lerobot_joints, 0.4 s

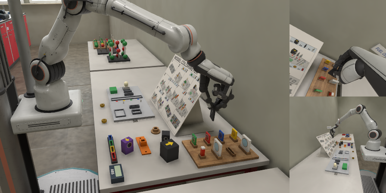R joints 36 30 82 16 41 -53, 690 -363 194, 2 -1 -100, 98 -19 2, 1, tips 22 57 175, 33 80 177, 8 80 177, -15 60 80, -31 60 73. Torso joints 471. Base. Camera 248 -1117 592, 21 89 -40, 97 -23 -1
{"j1.pos": 36.1, "j2.pos": 29.5, "j3.pos": 82.3, "j4.pos": 15.9, "j5.pos": 41.1, "j6.pos": -53.2, "grip.pos": 1, "thumb_x.pos": 21.8, "thumb_y.pos": 57.3, "thumb_z.pos": 175.1, "index_x.pos": 33.1, "index_y.pos": 80.0, "index_z.pos": 177.2, "middle_x.pos": 8.4, "middle_y.pos": 79.6, "middle_z.pos": 176.7, "ring_x.pos": -14.5, "ring_y.pos": 60.2, "ring_z.pos": 79.6, "little_x.pos": -31.4, "little_y.pos": 59.8, "little_z.pos": 72.6, "t1.pos": 470.9, "forward.pos": 0.0, "left.pos": 0.0, "turn_left.pos": 0.0}

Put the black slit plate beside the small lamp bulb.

{"j1.pos": 29.8, "j2.pos": 12.1, "j3.pos": 102.5, "j4.pos": 2.1, "j5.pos": 32.5, "j6.pos": -24.4, "grip.pos": 0, "thumb_x.pos": 23.2, "thumb_y.pos": 68.9, "thumb_z.pos": 170.4, "index_x.pos": 32.0, "index_y.pos": 73.7, "index_z.pos": 175.0, "middle_x.pos": 8.1, "middle_y.pos": 73.3, "middle_z.pos": 173.9, "ring_x.pos": -14.8, "ring_y.pos": 60.6, "ring_z.pos": 79.2, "little_x.pos": -30.8, "little_y.pos": 59.7, "little_z.pos": 72.6, "t1.pos": 470.8, "forward.pos": 0.0, "left.pos": 0.0, "turn_left.pos": 0.0}
